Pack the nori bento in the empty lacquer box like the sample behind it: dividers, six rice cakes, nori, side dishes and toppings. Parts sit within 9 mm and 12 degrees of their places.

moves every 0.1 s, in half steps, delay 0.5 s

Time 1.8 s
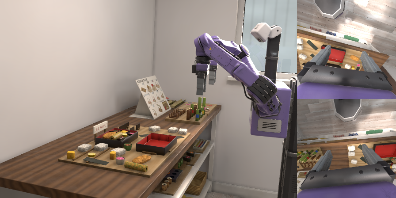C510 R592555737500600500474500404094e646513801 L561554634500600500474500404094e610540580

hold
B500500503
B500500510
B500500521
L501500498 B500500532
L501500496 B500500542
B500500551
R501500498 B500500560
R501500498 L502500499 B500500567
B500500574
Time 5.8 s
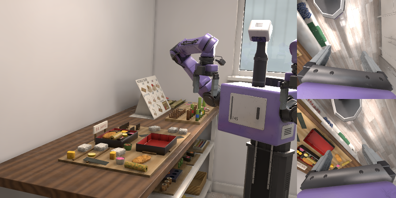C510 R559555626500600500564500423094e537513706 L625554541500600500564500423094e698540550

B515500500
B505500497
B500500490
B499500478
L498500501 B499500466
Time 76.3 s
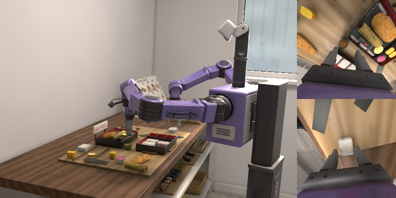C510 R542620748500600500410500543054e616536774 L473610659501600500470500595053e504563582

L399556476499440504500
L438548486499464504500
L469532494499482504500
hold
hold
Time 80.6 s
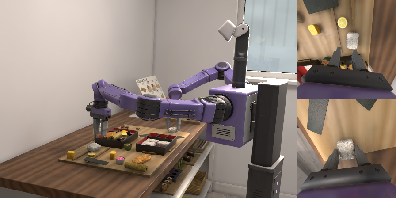C510 R541626748500600500409500540048e614539774 L454610649499600500431499572036e505563579

hold
R500500500 L500500500500500500497
hold
R502500499500500500497 L500498500500500500497
R500500500500500500496 L500500500500500500528
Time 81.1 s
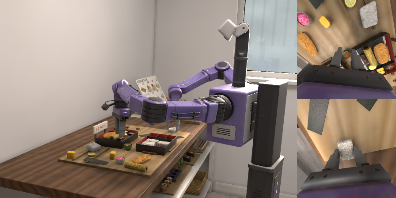C510 R541626748500600500409500541044e614539774 L471610649499600500454499589027e507564574

R500500500
hold
hold
hold
hold
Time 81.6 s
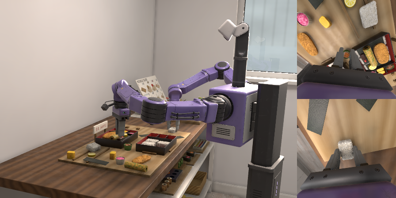C510 R541626748500600500409500541041e614539774 L470610649499600500454500589021e507564574

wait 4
L488498499501492502503
L468498498505482505500
L433498497510462509500
L402500497515444514500
L381510496516432519500
L376522492515430522500
L399534492511442520500
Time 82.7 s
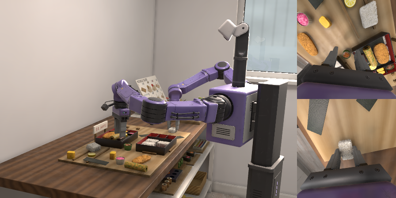C510 R541626748500600500409500541040e614539774 L470610649499600501453499588055e507564574

L427538493509458515500
L460530496504476509500
hold
hold
hold
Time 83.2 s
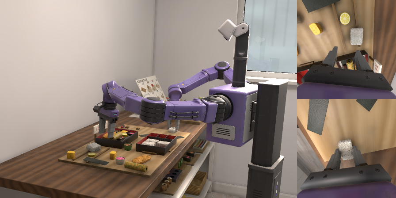C510 R541626748500600500409500541040e614539774 L449612648486599507422485561055e505564577

hold
hold
hold
L498510501e498512501
L495522503
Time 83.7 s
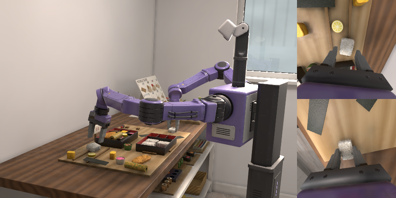C510 R541626748500600500409500541040e614539774 L441617648480598507415479549055e505565578

L493536504
L491540504
L493538502
L496530501
L496518501
L498508501
hold
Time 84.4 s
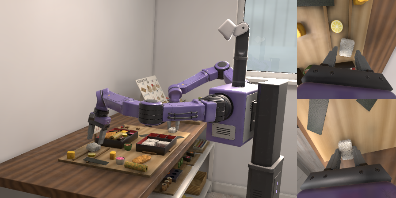C510 R541626748500600500409500541040e614538774 L441621648480598507415479549055e504567579

hold
L502500501500500500497
L500500500500500500496
hold
L500500500500500500497
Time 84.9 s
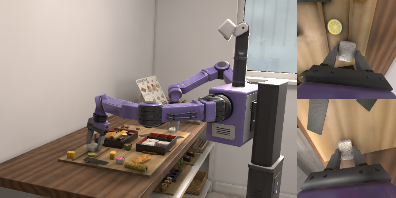C510 R541626748500600500409500541040e614538774 L440626648480598507415479549055e504568580

hold
L502500501500500500497
hold
hold
L500500500500500500497
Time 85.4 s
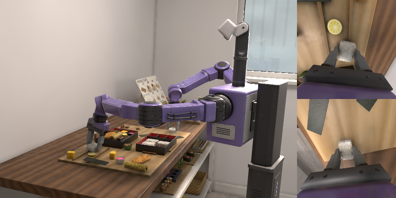C510 R541626748500600500409500541040e614538774 L440626648480598507415479549048e504568580

hold
hold
hold
L500484500500500500497
L502464499500502500496
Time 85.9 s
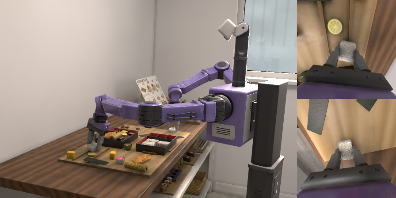C510 R541626748500600500409500541040e614538774 L440626649480598507415479549044e504568580

L520432501500510500500
L545414501499522498500
L588422504498544493500
L625448506494564490500
L653476507492578490500e530500448
L668492507490586489500e529508452
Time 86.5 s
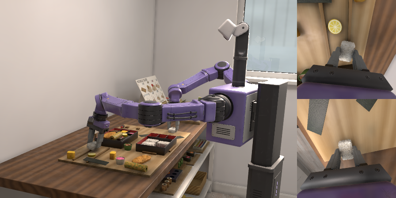C510 R541626748500600500409500541040e614538774 L440621648480598507416479550040e504567579

L674498506490588491500
L675500504488590491500
L675502503486590492500
L673502502485590494500
L665502502485586494500
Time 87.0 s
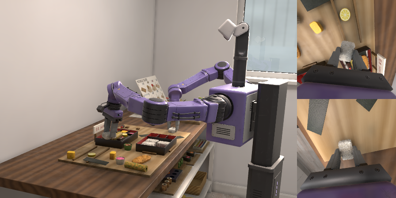C510 R541626748500600500409500541040e614538774 L461610649488599510439484578040e508564572

L652502503486580496500
L617502502490562497500
L581508500494544498500
L543532501
L520558501499510498500e495524503
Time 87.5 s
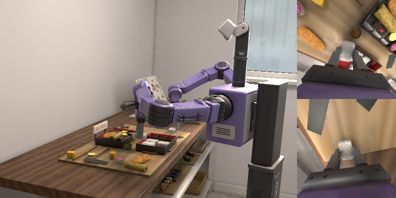C510 R541626748500600500409500541040e614538774 L497610650497600506498494600040e513564565

L506572500
L502568499
L500552500
L500536500
L500520500
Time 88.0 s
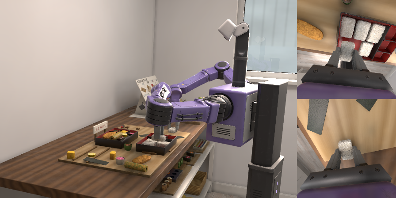C510 R541626748500600500409500541040e614538774 L517615651499600500534500594040e512565567

hold
hold
hold
hold
L500500500500500500508
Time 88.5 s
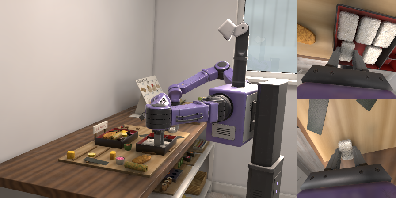C510 R541626748500600500409500541040e614539774 L517625651500600500534500594040e512568567

hold
hold
hold
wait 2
L500492500
L500482500
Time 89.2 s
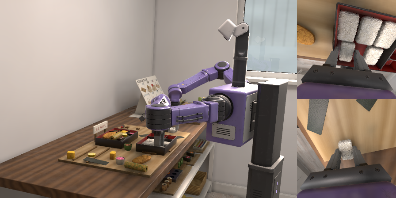C510 R541626748500600500409500541040e614539774 L517626651500600500534500594048e512568567

L500474500
L501472502
L507478514
L511486528499500502460
L518494542
L518498548
L516504541
L511508530
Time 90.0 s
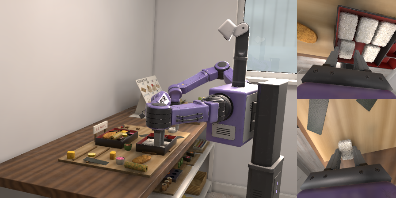C510 R541626748500600500409500541040e614539774 L518621651500600500534500594048e511567567

L506518516
L502524507
L502526501
L500522500
L500514500
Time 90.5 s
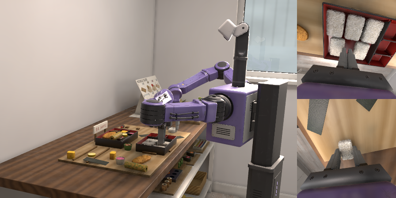C510 R541626748500600500409500541040e614538774 L521621659499600500534500594006e506566577

L500508500500500500516
hold
hold
hold
L500500500500500500509
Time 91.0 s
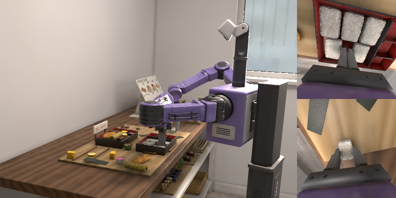C510 R541626748500600500409500541040e614539774 L521626660500600500534500594006e505568578

hold
L500500500500500500506
hold
hold
hold
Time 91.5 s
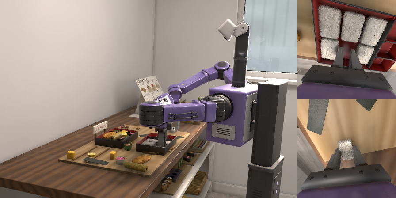C510 R541626748500600500409500541040e614539774 L521626660499600500534500594031e505568578

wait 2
R501482496500502500500 L500480500
R497462487500506500500 L500460500e501490498
R490428458500520500500 L498438499
R483408423500538500500 L493434494
R473416381500558500500 L471448478
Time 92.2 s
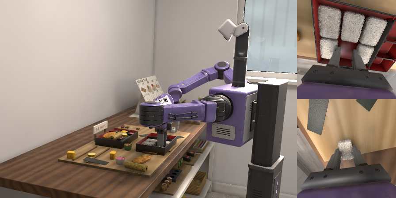C510 R541626748500600500409500541040e614539774 L521626660499600500534500594037e505568578

R466444355500572500500 L441472458500500500510
R462474337500580500500 L404492433501498498500
R460490330500582500500 L376500414
R460498328500584500500 L360502401
R460502328500584500500 L355500398498498501500
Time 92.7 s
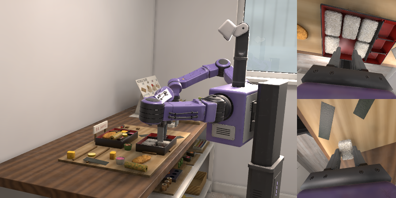C510 R539613737500600500418500557040e612532770 L520616660499600500534500594037e506564577

R460502328499584502500e411500390 L354500395498498501500
R462502331499584502500e419504382 L351500397
R461500333499582502500e428508374 L350500394499496502500
R462500337499580502500e438516374 L352502395
R468500363499568502500e453518388 L355504398
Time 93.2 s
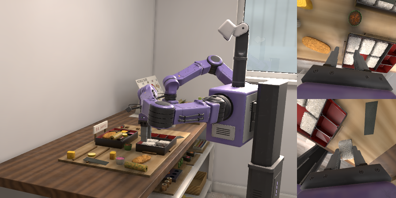C510 R531609702501600501463500593040e592529753 L496614643501600501533499594047e516566561

R476504394498552501500e469518413 L363508406499498502500
R485522440498530501500 L389522425
R491542473498514501500 L421534448
R498560493 L458532472
R498564499499502502500 L480518489
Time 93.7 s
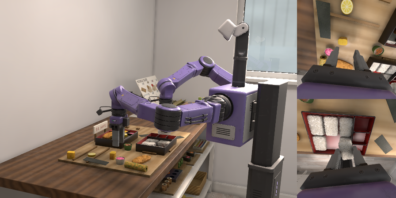C510 R523609668501600501521499598040e577531727 L465615621501600500531499595047e520566558

R500554500
R500540500
R501522502
hold
hold
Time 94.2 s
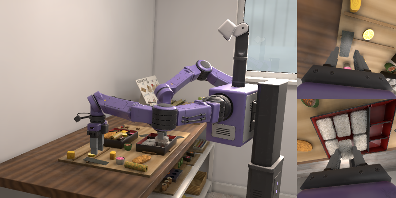C510 R521618660501600500534500594040e573537720 L449620610500600500531500595047e517567561

hold
hold
R500500500500500500509
hold
hold
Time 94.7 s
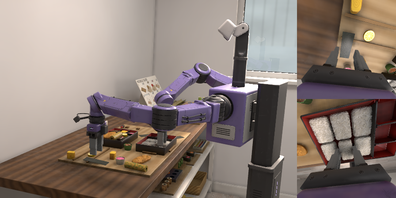C510 R521623660500600500534500594040e572539720 L448620610500600500531500595047e517567561

hold
R500490500 L500508500500498500500
R500474500 L498522499500496500500
R502458507500496500500 L498536499
R508450519500490500500 L498544499
R519458546500478500500 L500542500500498500500
R530474582500464500500 L499534502
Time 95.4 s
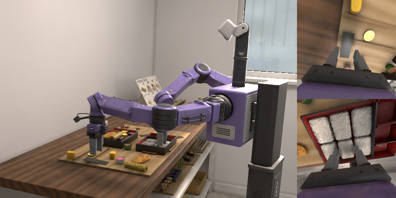C510 R521623660500600500534500594049e572539720 L448620610500600500530500595047e517567561

R542490616500450500497 L499524502
R552498642501438498500
R555500653501432498500e572478620 L502504501500500500497
R558500656501430498500e585480617 L502500501500500500496
R557502653501430498500
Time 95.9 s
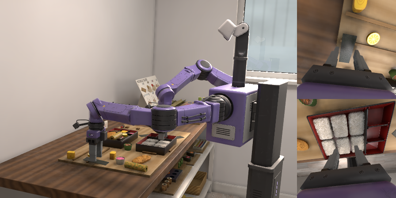C510 R523615666500600500524500597049e576534727 L448628609500600500528500596047e516568561

R557508647501434498500 L500498500500500500497
R547518628501442498500
R537532596501456498500 L500498500500500500497
R524534560502472499500 L500500500
R511524530
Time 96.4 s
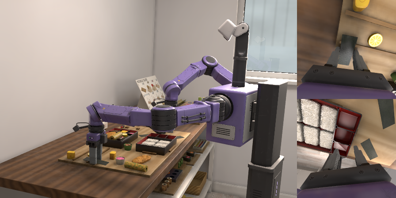C510 R534614697499600500477500597046e591530752 L448630610500600500528500596043e516568561

hold
hold
R499500502500500500500
hold
hold
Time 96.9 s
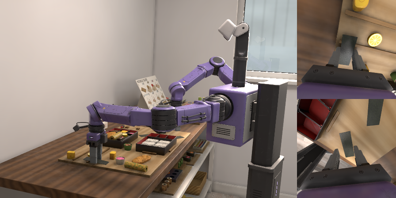C510 R542619716500600500450500586046e602532764 L448630610500600500528500596038e516568561

hold
R502520501 L500482500
R502538501 L505460503
R502554501 L524426519
R502552501 L548408539500502500500
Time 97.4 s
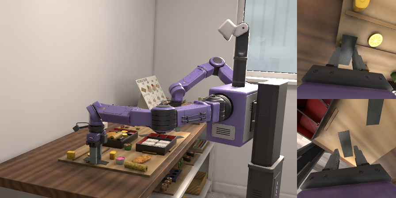C510 R541620717500600500449500586046e602532764 L448630610500600500528500596038e516568561

R502542501 L582418567
R502528501 L609446589498504499500
R500516500 L629474606e501502498
R500506500499498502497e499500498 L638492613499504498500e492504508
R499502502500498500496 L639498615501504498500
L641502616501504498500
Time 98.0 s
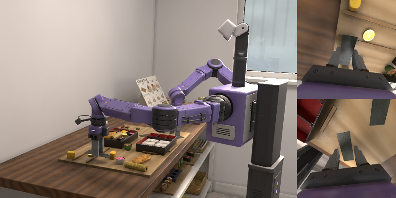C510 R541627716500600500449500586046e600535764 L451620612500600500528500596038e517567560

R499502502500500500497 L641502616501504498500
L642502614501504498500
L636502610e448496571
L626502601501504498500
L599508580
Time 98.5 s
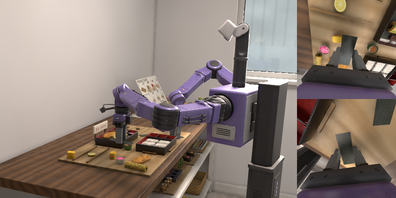C510 R542630716500600500449500586042e599536764 L476613633499600499531501595038e517566560

L568514555
L538532529
L517546513
L505550503
L500540500
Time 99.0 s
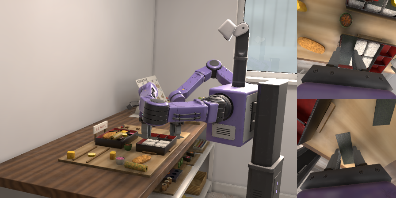C510 R542630717500600500449500586039e599536764 L507613658499600499534501594038e506564576

L500524500
hold
hold
hold
hold
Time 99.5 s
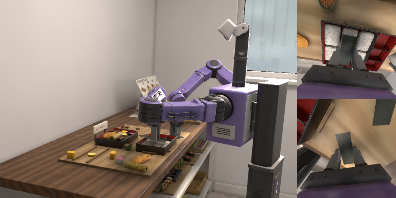C510 R542630717500600500449500586039e599536764 L513621663500600500534500594038e504567580

L500500500500500500504
hold
hold
hold
L500490500
L499474502
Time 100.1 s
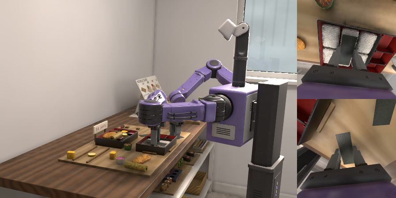C510 R542630717500600500449500586039e599536764 L513623663500600500534500594040e504567580

L488452507500496500500
L469432515500488500500
L437434529500476500504e490474529
L401454544500462500500e484484545
R499492498500502500500 L373478558500452500500e478496558
R495474495500504500500 L357494566500446500500
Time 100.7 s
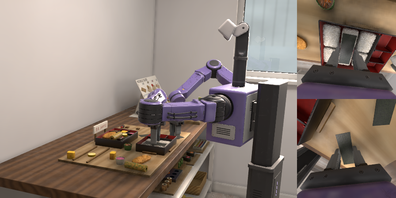C510 R542630717500600500449500586039e599536764 L513619663500600500534500594042e504565580

R484444473500516500500 L352500569500442500500
R468412442500534500500 L349502570499442502500
R446408405500556500500 L352500569501442502500e486498602
R428430374500574500500 L357500564501446502500e493500606
R417464352500586500500 L376506554501452502500e499506599
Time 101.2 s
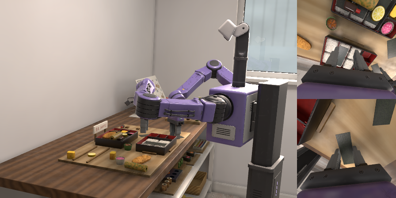C510 R541629716500600500449500586039e599535764 L493610672501600500508500600046e501562589

R411486342500590500500 L404514541501464502500e501508581
R418498354500584500500 L441518526501478504500
R434506379499570502500 L472514513
R456520416499550502500
R475538454 L498502501499498502500
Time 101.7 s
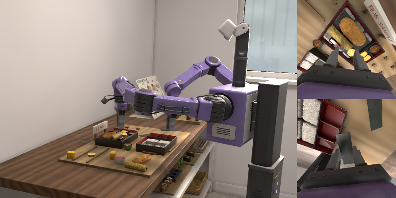C510 R530614697500600500487500599039e589531750 L463610686501600499468501595046e498561611

R488548482
R497546497
R499532502
R500516500499500502500
R500506500
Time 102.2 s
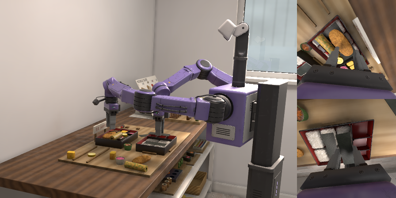C510 R517616674501600501533499594039e575536729 L455613689500600500459500591046e498562618

hold
hold
hold
R500500500500500500503
hold
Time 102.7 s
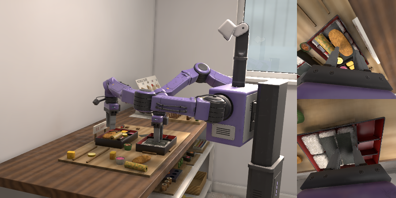C510 R517623673500600500534500594039e574540729 L455613690500600500459500591046e498562618

R502490501
R502472501
R512442511
R526408527e538442529
R552398555e561428557 L509494506
R581412583 L523484516
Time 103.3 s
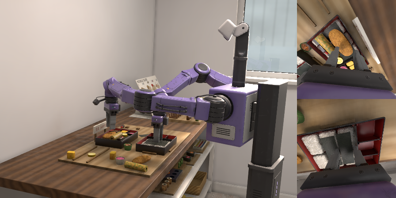C510 R517623673500600500534500594042e574540729 L455613690500600500459500591046e498562618

R605442606 L549482534
R616470619 L578486556
R618490624 L606494575e506492526
R620500625 L624498586
R619502622 L633500591
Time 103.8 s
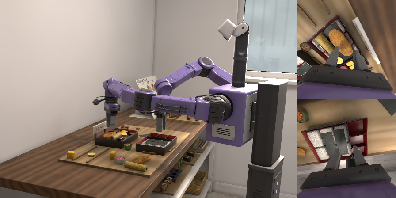C510 R524606681499600500534500594042e582529737 L456612690500600500459500591046e498562618

R616502617 L637500594e517486560
R602500601 L635508591e521494572
R577500576 L630528588
R547500548 L611544575
R523502523501500496500 L580554556502500499500
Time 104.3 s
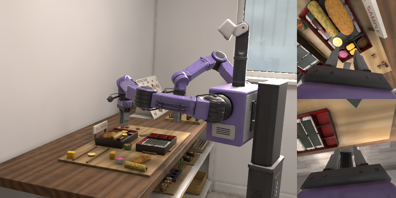C510 R548603706499600500534501594042e607523761 L477610705499600500459500591046e500559624

L549546534
L523530516
hold
hold
hold
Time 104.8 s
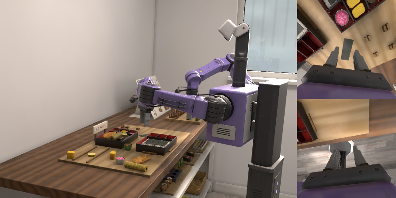C510 R563603721499600500534501594042e627526771 L503616722499600499459500591046e504559639

hold
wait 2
L500518500e499516504
L500538500500502500500e498524499
L498552499e498530499
L498552499e499530504
